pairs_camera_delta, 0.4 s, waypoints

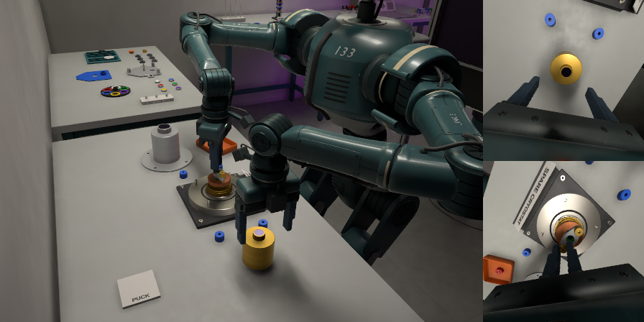R -63 4 953, -3 86 51, -26 48 -84, 13. L 46 135 744, -2 86 51, 91 -19 36, 90. Base. Camera 593, 2 -86 -51

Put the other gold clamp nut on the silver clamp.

R: position x=+0 y=+2 z=+0 rotation rx=-0.5 ry=+19.6 rz=+11.6 grip=-13 | L: position x=+0 y=+0 z=+0
